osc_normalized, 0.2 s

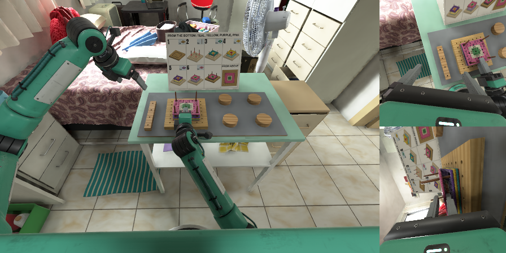R 634 9 74, 98 -1 -22, -22 0 -98, 19. L 647 214 222, 39 -19 -90, -43 -90 1, 108. Base. Camera 132 1 558, 65 -1 -76, -2 -100 0

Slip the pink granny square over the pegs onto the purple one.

[0.011, -0.001, 0.007, 0.003, 0.209, -0.001, 0.63, 0.000, 0.000, 0.000, 0.000, 0.000, 0.000, -0.96, 0.000, 0.000, 0.000]
